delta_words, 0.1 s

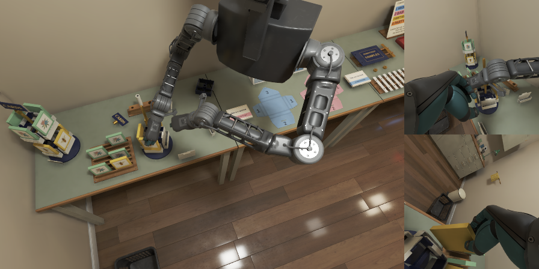R -290 1091 551, -53 85 0, -1 0 -100, 9, tips 16 32 124, 24 57 125, 6 56 125, -10 42 56. L -99 906 542, 0 92 39, 99 -5 12, 19, tips 15 -30 124, 24 -64 125, 7 -64 125, -10 -40 66. Base. Camera 1311, -1 88 47, 100 1 0

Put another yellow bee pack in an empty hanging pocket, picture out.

R down 9 away 5 tipaway 0 close 9t501514495i499494498m500493497r500500500 L right 0 close 1t500500500i500500500m500500500r500500499 B500500500
